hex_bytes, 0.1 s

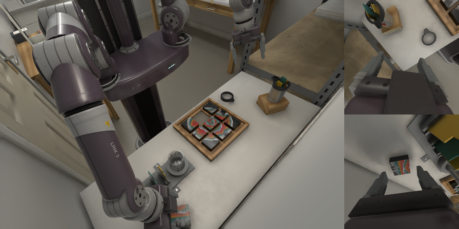R -60 548 86, 32 95 2, -9 1 100, 78. L 276 434 637, 26 94 -23, -93 31 20, 94. Base. Camera 611, -9 77 63, 99 12 0

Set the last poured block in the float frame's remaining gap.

8007F28438008008002B3800800800800800800003800800800
